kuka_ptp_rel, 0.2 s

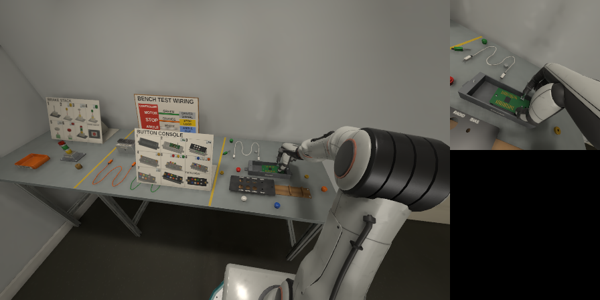R joints 14 19 112 -118 -23 127, 683 -51 929, 5 18 -98, 100 -1 5, 27, tips 21 34 176, 21 100 178, 9 64 89, -14 60 80, -31 59 73. Torso joints 503. Base. Head 8 41. Camera 25 168 1578, 75 11 -66, 14 -99 0

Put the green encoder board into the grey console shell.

PTP_REL {A1 0.33, A2 0.08, A3 0.24, A4 2.02, A5 -0.24, A6 -1.43}
GRIP(11.6)
